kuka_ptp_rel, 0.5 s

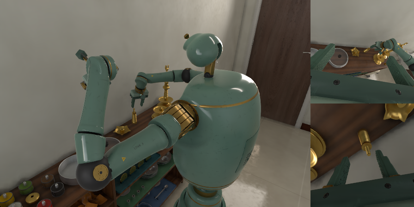R joints 84 27 -85 76 -142 95 -135, 612 -170 947, 26 -4 -96, 39 92 6, 56. L joints 40 80 21 131 -100 90 16, 381 295 1322, 72 -51 -47, -35 -85 38, 110. Torso joints 347. Base. Camera -266 792 1621, 54 -71 -45, -79 -61 2

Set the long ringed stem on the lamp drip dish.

R: PTP_REL {A1 1.37, A2 -3.13, A3 -2.10, A4 -3.98, A5 1.30, A6 -0.09, A7 -7.09}
